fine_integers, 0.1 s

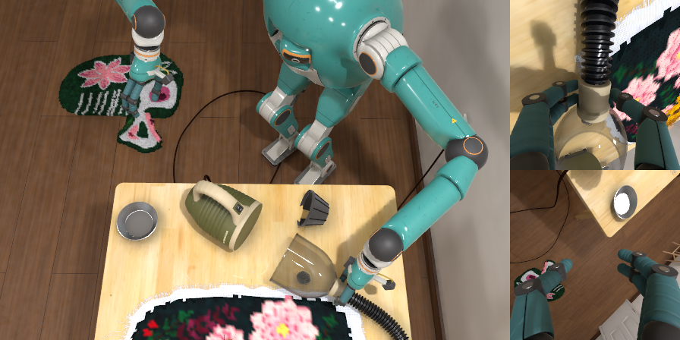R 578 -111 231, 37 10 -92, 91 16 38, 66, tips 0 -42 146, 12 41 146, -12 41 146. L 527 559 53, 36 -3 -93, 89 30 34, 42, tips 0 29 145, 12 -29 147, -12 -29 147. Camera 878 610 1354, -30 -31 -90, -72 70 0
57751,-11097,23126,18366,22129,4667,6625,0,-4230,14581,1151,4080,14639,-1152,4131,14620,52728,55929,5322,16749,22604,2760,4154,0,2919,14549,1151,-2939,14684,-1151,-2949,14671

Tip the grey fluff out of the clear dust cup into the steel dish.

57746,-11099,23125,18370,22124,4665,6624,0,-4269,14505,1151,4036,14617,-1152,4095,14618,52725,55928,5342,16749,22605,2762,2389,0,2559,14527,1152,-2354,14633,-1151,-2526,14659
